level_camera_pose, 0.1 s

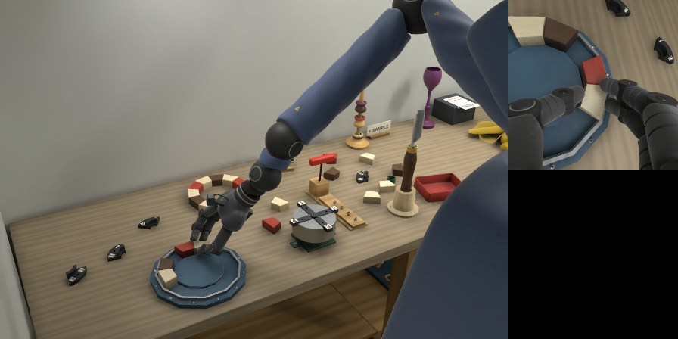R -138 852 1124, -61 79 6, -19 -22 96, 22, tips 0 -23 176, 15 18 176, -15 26 178. Base. Camera 1717, 0 49 87, 100 0 0
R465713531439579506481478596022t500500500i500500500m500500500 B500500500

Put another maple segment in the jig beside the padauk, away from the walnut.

Rt500499500i500501500m500501500
